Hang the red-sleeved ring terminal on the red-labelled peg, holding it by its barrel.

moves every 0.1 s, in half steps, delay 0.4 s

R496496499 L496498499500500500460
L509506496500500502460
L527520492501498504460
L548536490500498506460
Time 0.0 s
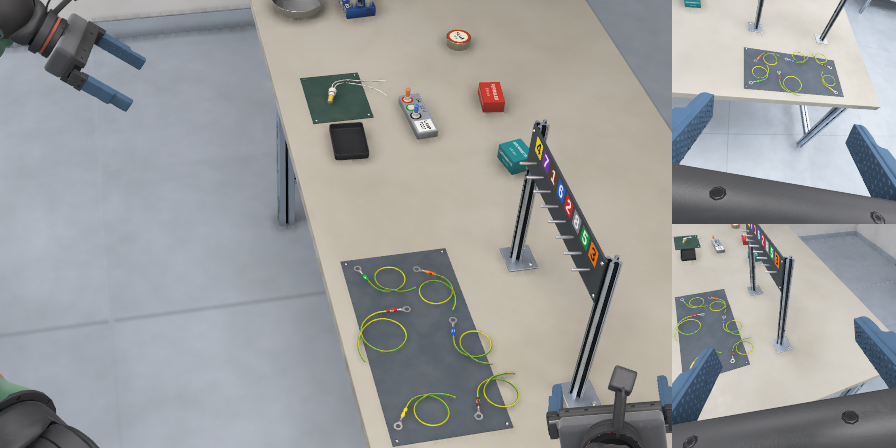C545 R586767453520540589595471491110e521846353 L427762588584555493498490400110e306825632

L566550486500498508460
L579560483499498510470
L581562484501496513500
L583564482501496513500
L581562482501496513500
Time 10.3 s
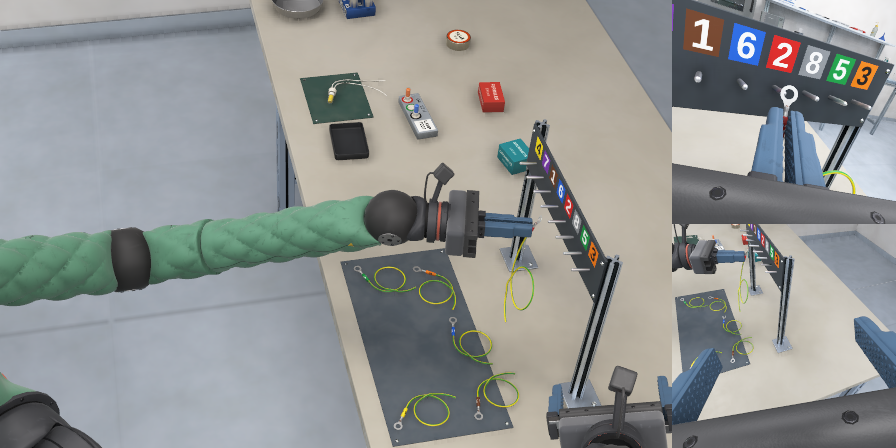C545 R586767453520540589595471491110e522845353 L581806561599496489489494401004e411857587

L508500500
L508500500
L508498500
L508498500
L508498502
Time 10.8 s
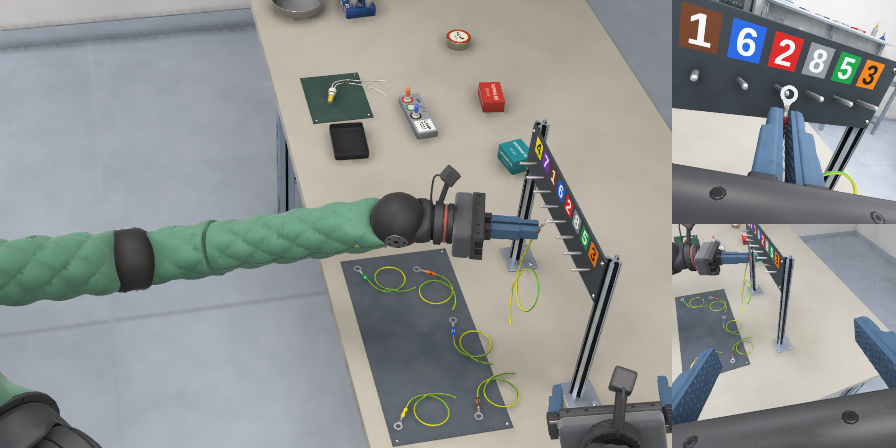C545 R586767453520540589595471491110e522845353 L584807561599496489489494401004e413856586

L510498502
L512498503
L510500502
L508500502
L506498501
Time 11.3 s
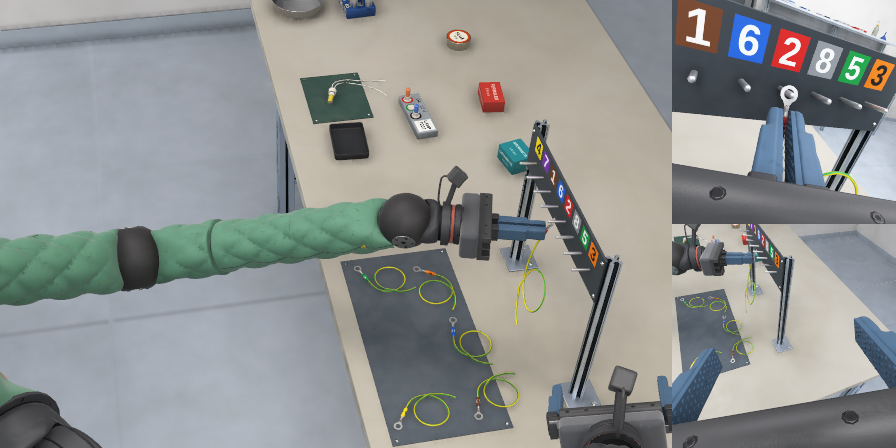C545 R586767453520540589595471491110e522845353 L587808562599496489489494401004e415854585

hold
L498496500
hold
hold
L496496499500500500519
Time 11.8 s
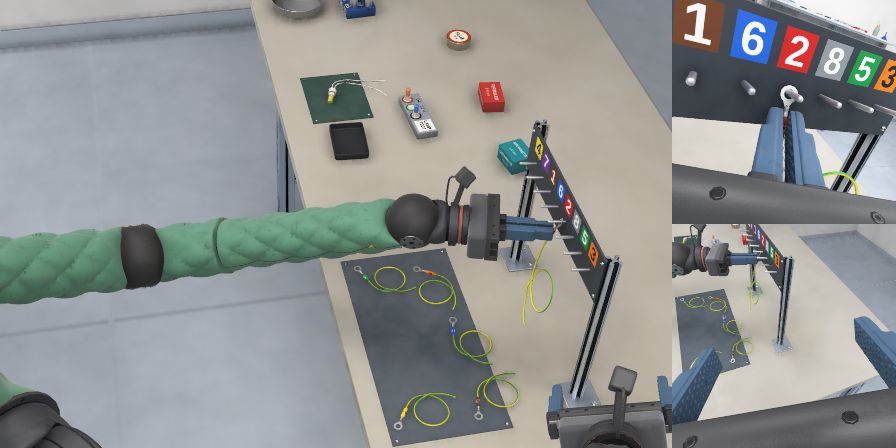C545 R586767453520540589595471491110e522845353 L590809562599496489489494401004e417852585

hold
hold
hold
L494496499
L483494496e499496506
L467492493
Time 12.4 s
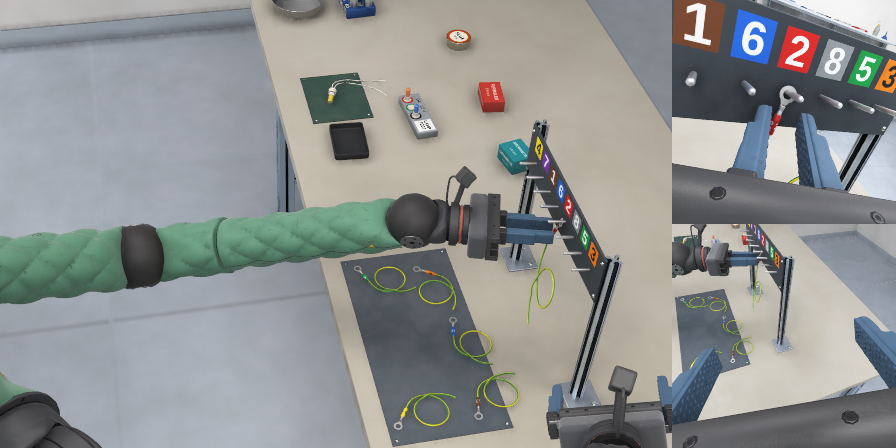C545 R586767453520540589595471491110e522845353 L590809562599496489489494401023e417852585

L449488489
L436484486
L428480482
L428478484
L438478486
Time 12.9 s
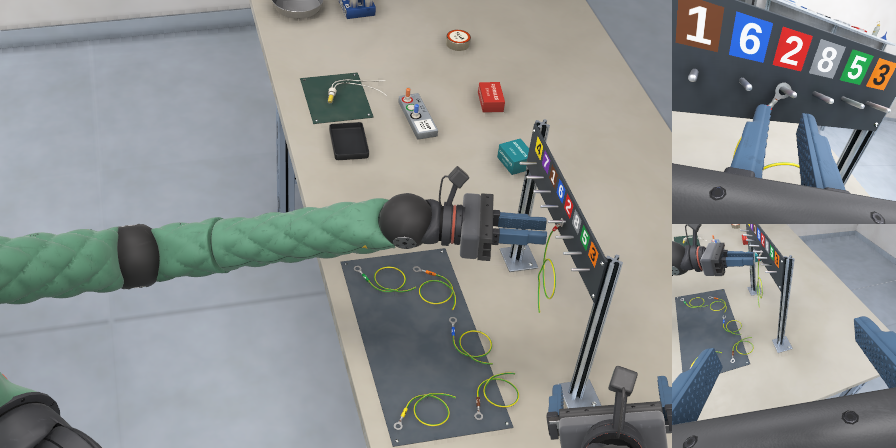C545 R586767453520540589595471491110e522845353 L586808561599496489489494401023e415854586

L446478486e477510511
L455480491
L467482493
L481488495
hold
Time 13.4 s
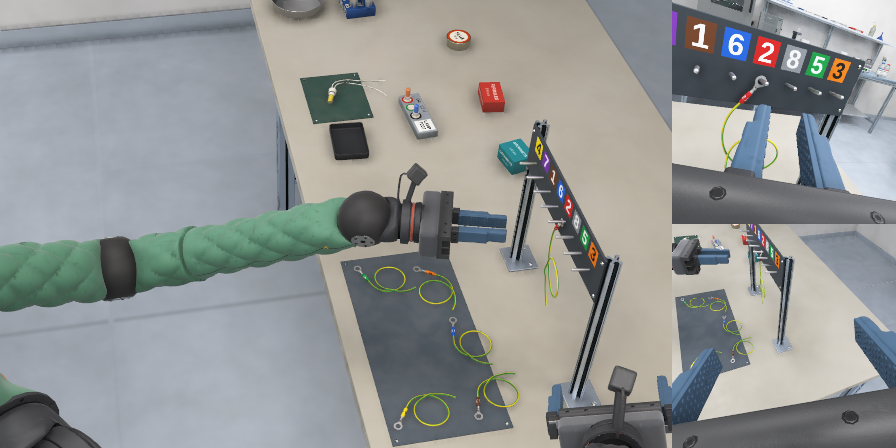C545 R586766453520540589595471491110e522845353 L568803557599496489489494401023e404864588

L496496499
hold
hold
hold
hold
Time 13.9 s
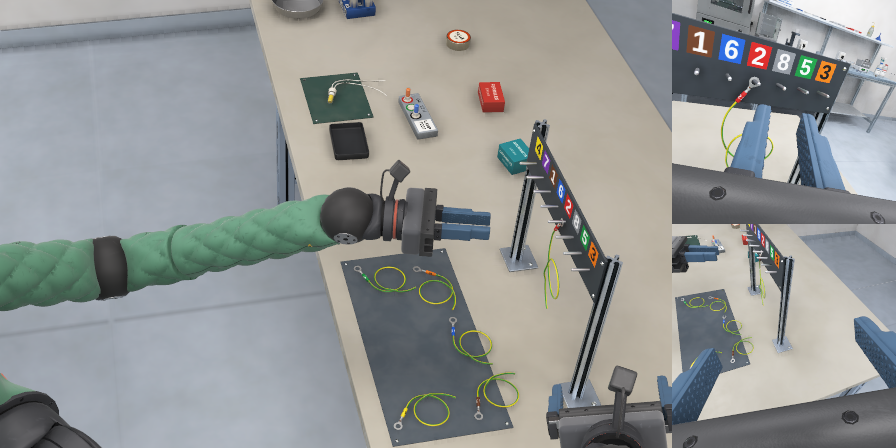C545 R586767453520540589595471491110e522845353 L564801556599496489489494401023e402865589

hold
hold
hold
hold
hold
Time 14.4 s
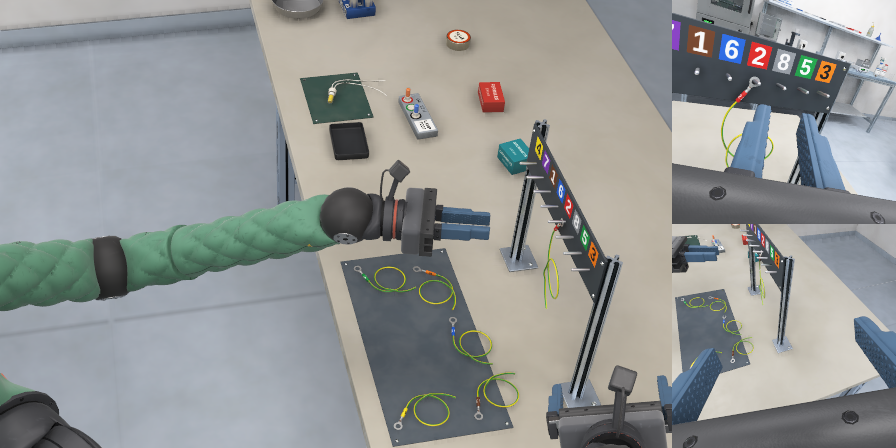C545 R586767453520540589595471491110e522845353 L564801556599496489489494401023e402865589

hold
hold
hold
hold
hold
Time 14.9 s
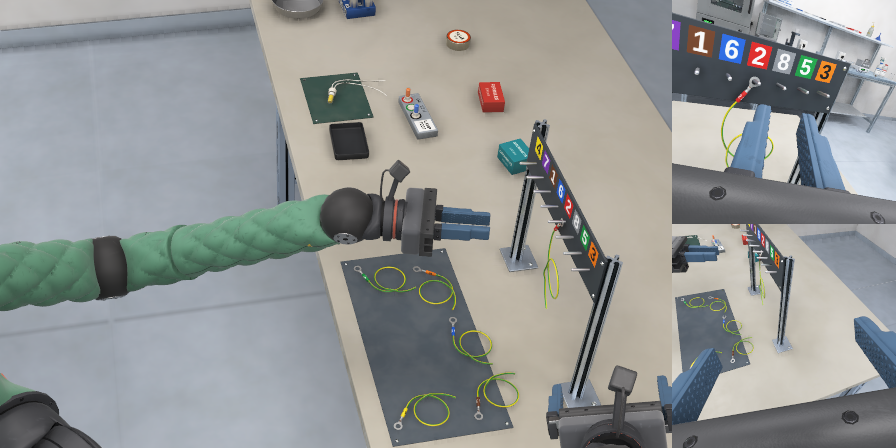C545 R586767453520540589595471491110e522845353 L564801556599496489489494401023e402865589

done
